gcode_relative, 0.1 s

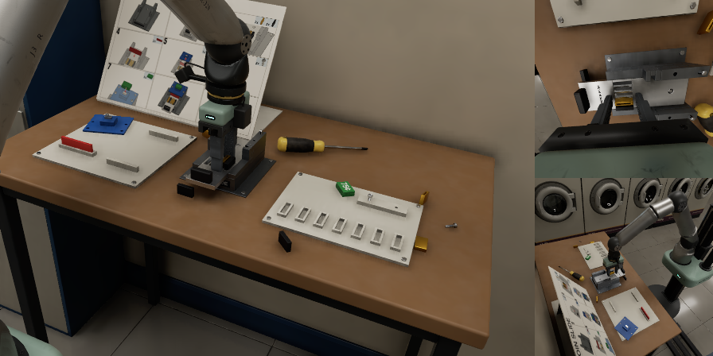R 586 -50 51, 0 0 -100, 100 0 0, 41. Camera -150 -404 513, 80 29 -52, 38 -92 7

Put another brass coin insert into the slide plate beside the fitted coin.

G91 G1 X0.0 Y-0.1 Z15.9 A0.0 B0.0 C0.0 S46.2
